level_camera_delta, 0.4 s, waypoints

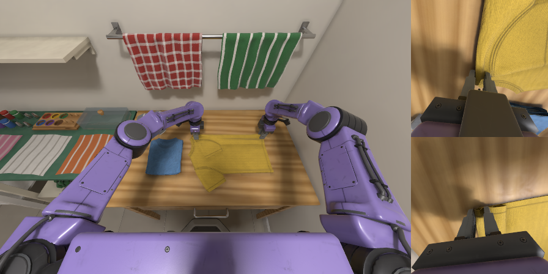R 335 682 502, 0 100 0, 1 0 -100, 22. L -55 683 497, 0 100 0, 1 0 -100, 22. Base. Head 0 54. Camera 1507, 0 81 58, 100 0 0

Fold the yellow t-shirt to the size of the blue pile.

R500492507500500500517 L501492507500499500517 B500500500 E501500
